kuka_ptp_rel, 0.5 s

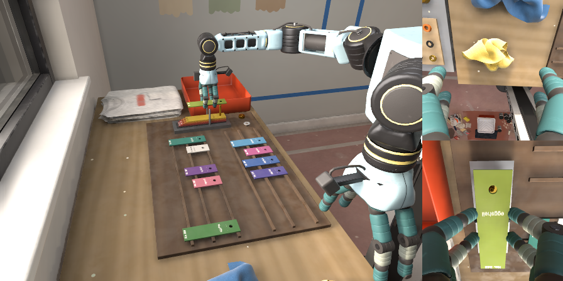R joints 57 77 -56 74 83 -89 -93, 451 -555 916, 0 0 -100, 4 100 0, 35, tips 19 -25 131, 19 26 131, -19 26 131, -19 -25 131. L joints 98 64 -78 114 -79 106 -38, 418 259 1072, 0 0 -100, 0 -100 0, 112, tips 19 66 131, 19 -66 131, -19 -66 131, -19 66 131. Torso joints 689. Base. Camera 704 509 1434, -20 -82 -54, -97 25 -1

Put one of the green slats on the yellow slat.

R: PTP_REL {A1 -1.39, A2 -0.86, A3 -0.55, A4 -1.23, A5 -0.11, A6 2.04, A7 -0.93}
R: GRIP(20.0)
